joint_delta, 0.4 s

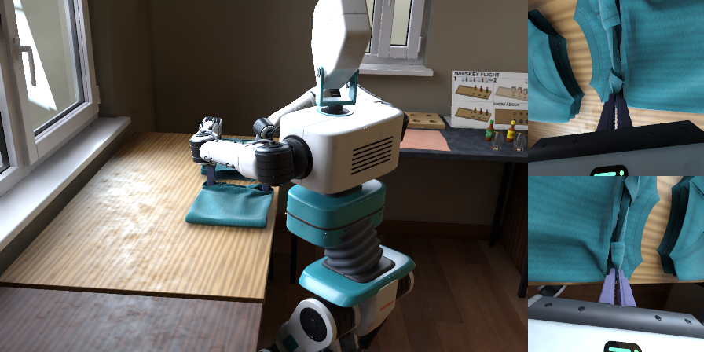R joints 101 22 -119 98 -96 74 -146, 491 -141 817, 18 -21 -96, 65 -71 28, 6. L joints 81 1 -88 45 77 -69 -91, 648 -7 817, 26 -14 -96, -65 71 -28, 5. Torso joints 320. Base. Camera -858 1111 1651, 68 -62 -39, -67 -74 2

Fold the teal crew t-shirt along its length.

R502508501491504500481524 L502478503466501502487526 B500500500
